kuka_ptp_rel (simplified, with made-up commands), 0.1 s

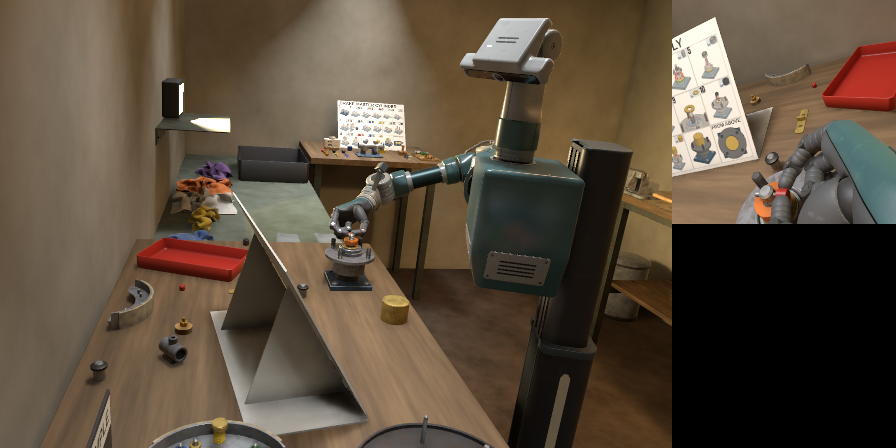R joints 94 101 -114 111 156 -51 -25, 365 -268 116, -25 82 -51, 96 29 0, 0, tips 18 34 106, 19 55 109, 6 44 67, -10 41 59, -21 41 53. Torso joints 671. Base. Camera 212 1047 555, 14 -95 -29, -98 -17 8

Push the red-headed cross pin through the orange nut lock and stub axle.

PTP_REL {A1 -0.03, A2 0.02, A3 -0.01, A4 0.12, A5 -0.02, A6 0.10, A7 0.00}
GRIP(0.4)
SET_thumb({thumb_x -0.1, thumb_y -1.0, thumb_z 1.3})
SET_index({index_x -0.2, index_y 1.4, index_z 0.7})
